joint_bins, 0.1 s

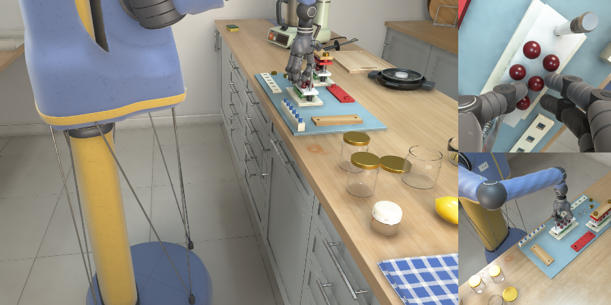R joints 107 20 -115 108 -67 9 -17, 700 -11 1012, 0 0 -100, -97 -23 0, 18, tips 0 -21 176, 15 21 178, -15 18 177. Torso joints 776. Base. Camera -206 -1273 1518, 37 79 -48, 91 -42 0

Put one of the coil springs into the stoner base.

129 128 129 128 127 129 128 33 128 128 128 128 128 128 128 128 128 128 128 128 128
